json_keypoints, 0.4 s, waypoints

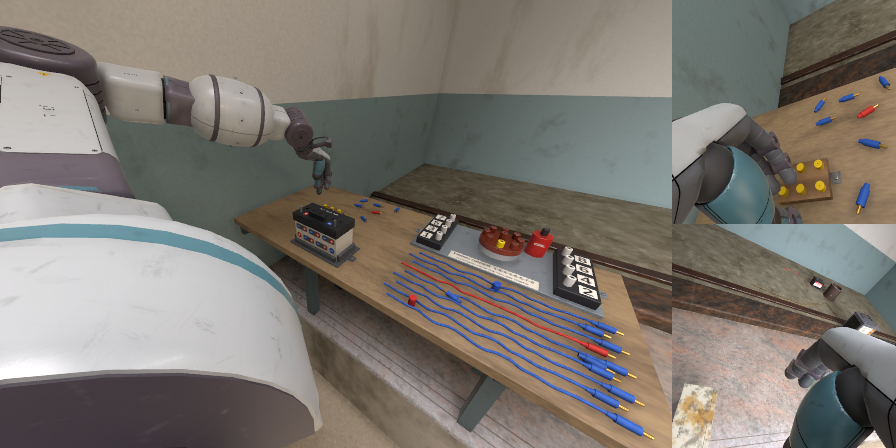R 805 -215 359, 0 0 -100, 100 -1 0, 119, tips 21 -14 152, 30 130 154, 6 130 155. L 414 853 176, 2 -1 -100, -61 -80 0, 24, tips 21 -36 153, 34 -80 155, 9 -80 154. Base. Head 70 31. Camera 192 84 497, 29 80 -52, 94 -34 0
{"right": {"points": [804.5, -215.3, 479.4, 735.0, -214.6, 359.4, 874.0, -215.8, 359.4], "thumb": [21.3, -13.6, 151.9], "index": [29.9, 129.6, 153.6], "middle": [5.7, 130.3, 154.5]}, "left": {"points": [411.7, 853.9, 295.5, 400.9, 835.2, 175.5, 427.6, 870.3, 175.7], "thumb": [21.2, -35.8, 153.5], "index": [33.7, -80.2, 154.7], "middle": [9.1, -80.2, 154.2]}, "base": [0.0, 0.0, 0.000], "head": [1.222, 0.544]}

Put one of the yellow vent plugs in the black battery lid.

{"right": {"points": [804.7, -215.2, 479.1, 735.2, -214.4, 359.1, 874.2, -215.6, 359.0]}, "left": {"points": [464.8, 975.5, 229.6, 458.9, 954.8, 109.5, 472.0, 997.0, 109.7], "thumb": [21.2, -35.5, 153.7], "index": [33.7, -81.1, 154.8], "middle": [9.1, -80.9, 154.1]}}
